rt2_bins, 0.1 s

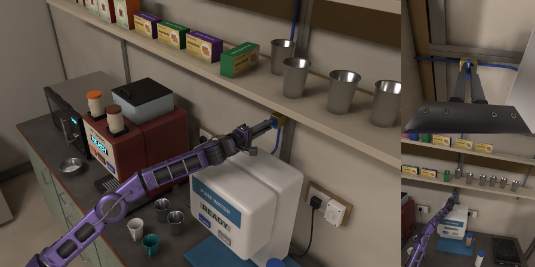R 873 -181 1420, 100 -7 4, 4 0 -100, 10. Camera 37 -800 2066, 54 63 -56, 76 -65 -1

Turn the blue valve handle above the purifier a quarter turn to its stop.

0 128 128 128 128 128 128 255
